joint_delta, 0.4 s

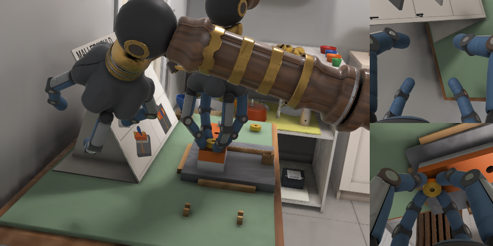R joints 16 64 -110 85 64 -69 -146, 586 56 98, -1 1 -100, -72 -69 0, 29, tips 0 -23 179, 24 0 179, 1 25 180, -23 0 180. L joints 26 8 -6 97 42 -77 13, 731 285 191, 59 -47 -65, -76 -60 -25, 99, tips 0 59 179, 59 0 179, 0 -59 179, -59 0 179. Torso joints 578. Camera 249 994 470, 38 -87 -32, -90 -42 8

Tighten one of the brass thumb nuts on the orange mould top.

R521441561498442443933483t500505498i490500495m499490495r511499495 L500500500499500501499501t500500500i500500500m501500500r500500500 T501
